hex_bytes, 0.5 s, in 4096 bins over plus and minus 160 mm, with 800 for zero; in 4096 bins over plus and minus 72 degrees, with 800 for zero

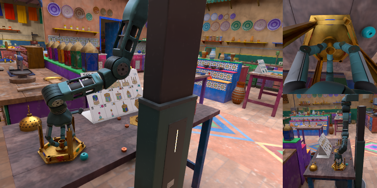R -316 421 630, -1 100 0, 28 0 -96, 23, tips 0 -18 152, 18 10 152, -18 10 152. Base. Camera 466, 2 29 96, 100 -6 0

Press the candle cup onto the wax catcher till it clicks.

8067FB86C800800800F1C800800800800800800800800800800800800
